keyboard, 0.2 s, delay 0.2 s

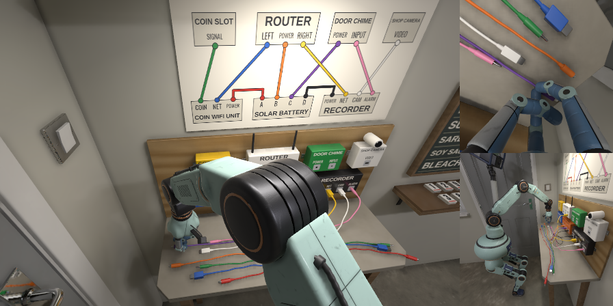R -146 636 402, -5 100 -1, -96 -5 -27, 13, tips 0 29 103, 6 3 145, -6 3 145. Base. Head -8 34. Camera 1428, 0 56 83, 100 0 0

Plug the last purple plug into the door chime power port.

> d21 r36 w3 e8 z9
